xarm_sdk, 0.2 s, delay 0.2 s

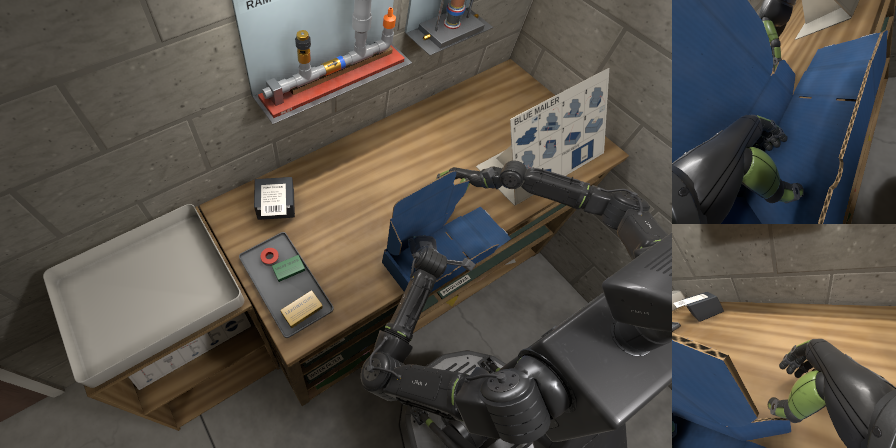R 594 -163 834, 4 66 -75, 100 -4 1, 46, tips 15 16 124, 21 78 125, 4 78 125, -12 78 122, -27 80 109. L 453 11 797, 0 -1 -100, -79 61 -1, 66, tips 15 -3 124, 21 -85 125, 4 -83 125, -13 -85 122, -27 -88 109. Base. Camera 98 551 1990, 43 -28 -86, -53 -85 0
right.set_servo_cartesian([593.8, -162.6, 834.0, 179.1, -41.4, 88.2])
right.set_gripper_position(412)
right.move_thumb(15.0, 16.1, 124.4)
right.move_index(20.9, 77.5, 125.5)
right.move_middle(4.0, 77.6, 125.3)
right.move_ring(-12.1, 78.2, 121.9)
right.move_little(-27.5, 80.2, 109.2)
left.set_servo_cartesian([453.3, 11.0, 796.7, -179.4, -0.5, -127.8])
left.set_gripper_position(582)
left.move_thumb(14.5, -3.2, 124.1)
left.move_index(21.0, -85.0, 125.5)
left.move_middle(4.2, -82.9, 124.7)
left.move_ring(-12.5, -84.8, 122.0)
left.move_little(-26.9, -87.5, 109.5)
base.move(0.0, 0.0, 0.0)

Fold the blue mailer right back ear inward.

right.set_servo_cartesian([557.5, -172.3, 833.0, 179.4, -45.1, 91.5])
right.set_gripper_position(444)
right.move_thumb(15.1, 14.6, 124.4)
right.move_index(20.9, 79.0, 125.5)
right.move_middle(4.0, 79.1, 125.3)
right.move_ring(-12.1, 78.4, 121.9)
right.move_little(-27.4, 80.6, 109.2)
left.set_servo_cartesian([450.1, 15.4, 773.9, -180.2, -0.3, -127.7])
left.set_gripper_position(449)
left.move_thumb(15.5, -20.1, 124.2)
left.move_index(20.9, -78.4, 125.5)
left.move_middle(4.2, -82.7, 125.3)
left.move_ring(-13.2, -86.8, 121.5)
left.move_little(-27.2, -88.2, 109.3)
base.move(0.0, 0.1, 0.0)
